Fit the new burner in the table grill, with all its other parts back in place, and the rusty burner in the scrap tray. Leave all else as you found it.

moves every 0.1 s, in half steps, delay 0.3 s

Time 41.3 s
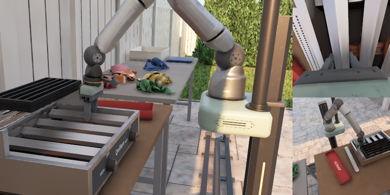C515 R452594520491600502477500403050e517472540

R500480500
R500492502
hold
hold
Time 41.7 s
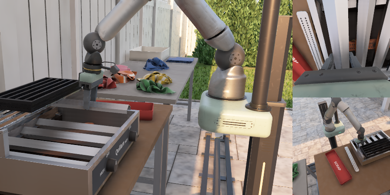C515 R452583520491600502477500403050e522467542

hold
R514500497
R529500492
R555498486
R577498482
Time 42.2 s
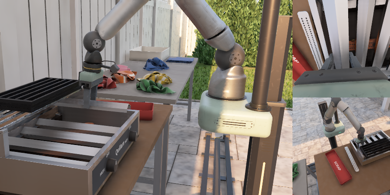C515 R452583520491600502477500403050e523466542

R595498481
R601498485
R596498503
R586498526
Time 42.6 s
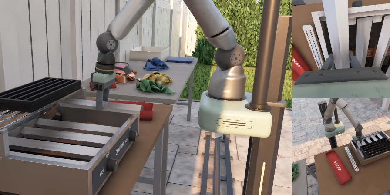C515 R466583517491600502477500403050e529461541

R566500555
R546500579
R527504596
R516508603
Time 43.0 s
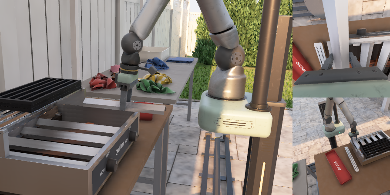C515 R486583520491600502478500403050e541454541

R512512603
R512516603
R512518605
R510518604
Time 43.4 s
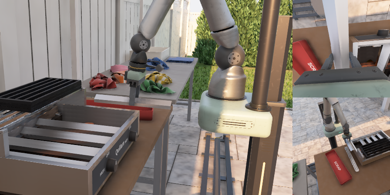C515 R492585541491600501478499403050e546451550

R510518604
R510518604
R510518604
R512518603502502500500
